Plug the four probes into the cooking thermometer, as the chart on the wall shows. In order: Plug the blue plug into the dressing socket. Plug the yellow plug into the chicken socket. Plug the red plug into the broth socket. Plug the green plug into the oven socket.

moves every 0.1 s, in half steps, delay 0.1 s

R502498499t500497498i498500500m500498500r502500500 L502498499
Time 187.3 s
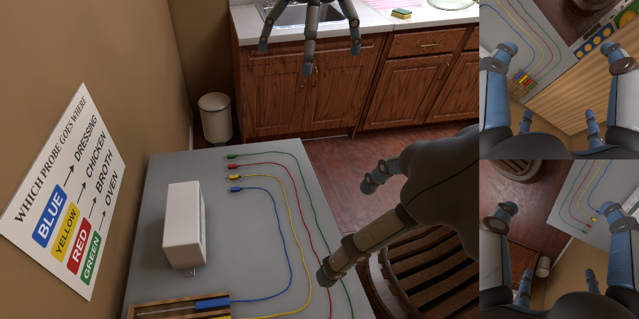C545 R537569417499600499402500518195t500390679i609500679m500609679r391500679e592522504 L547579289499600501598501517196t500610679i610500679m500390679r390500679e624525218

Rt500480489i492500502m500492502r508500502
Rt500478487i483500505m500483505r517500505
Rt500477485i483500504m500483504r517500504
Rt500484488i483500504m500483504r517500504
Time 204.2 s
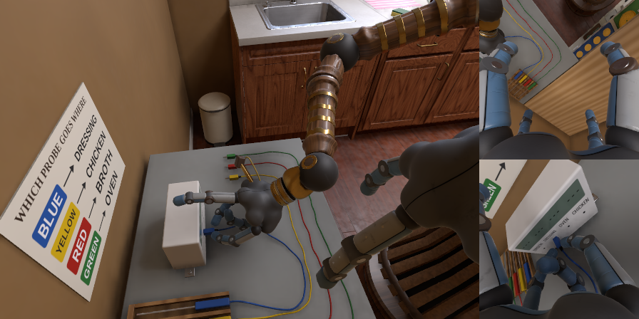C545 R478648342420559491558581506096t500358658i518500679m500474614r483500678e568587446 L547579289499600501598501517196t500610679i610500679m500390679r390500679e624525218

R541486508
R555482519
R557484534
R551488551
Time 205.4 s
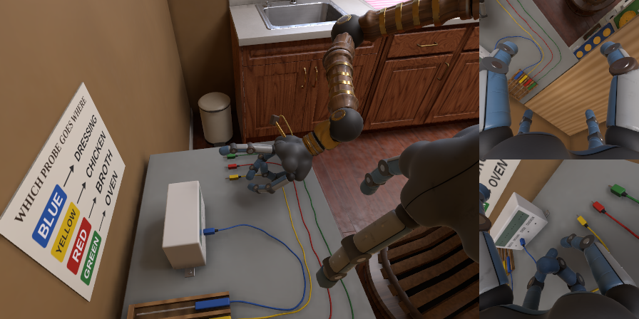C545 R501646380419558491558581506096t500358658i518500679m500474614r483500678e585587484 L547579289499600501598501517196t500610679i610500679m500390679r390500679e624525218

R506518569
R501518551
R500514535
R501508519
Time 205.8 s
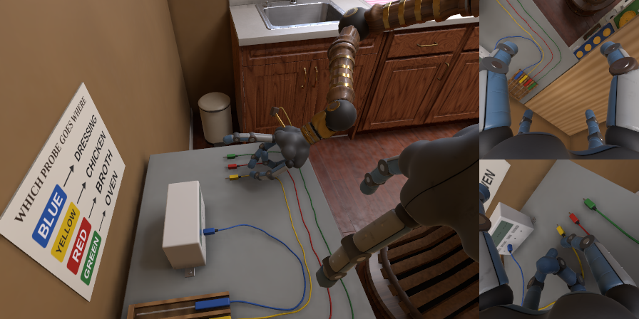C545 R502649393419559491558581506096t500358658i518500679m500474614r483500678e594585495 L547579289499600501598501517196t500610679i610500679m500390679r390500679e624525218

R502502509
hold
hold
hold
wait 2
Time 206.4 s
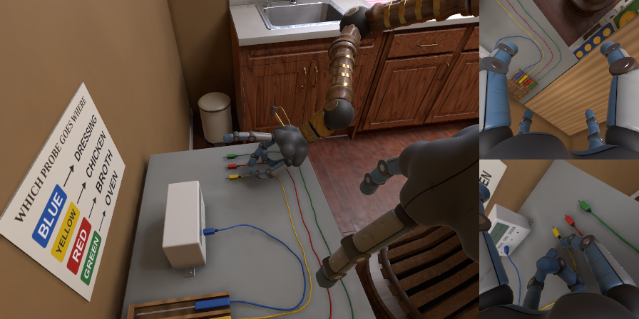C545 R502650395420559491558581506096t500358658i518500679m500474614r483500678e595585497 L547579289499600501598501517196t500610679i610500679m500390679r390500679e624525218

R501498498
hold
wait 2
R488502498
R473508498
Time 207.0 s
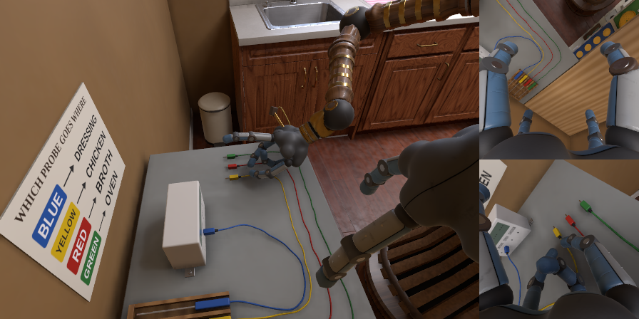C545 R502650395420559491558581506096t500358658i518500679m500474614r483500678e595585497 L547579289499600501598501517196t500610679i610500679m500390679r390500679e624525218

R470514497
R471518498
R478518497500498500500
R484514499
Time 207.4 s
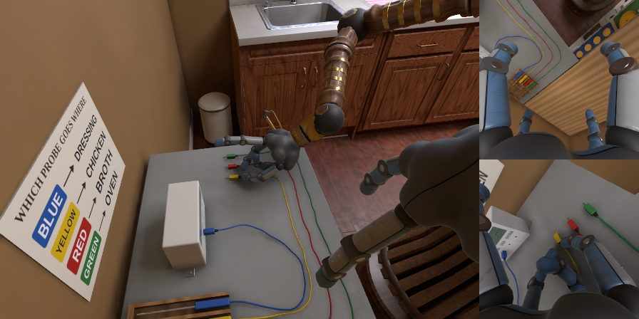C545 R495654394420559491558581506096t500358658i518500679m500474614r483500678e592586494 L547579289499600501598501517196t500610679i610500679m500390679r390500679e624525218

R492510498
R498504499
R500500500
hold
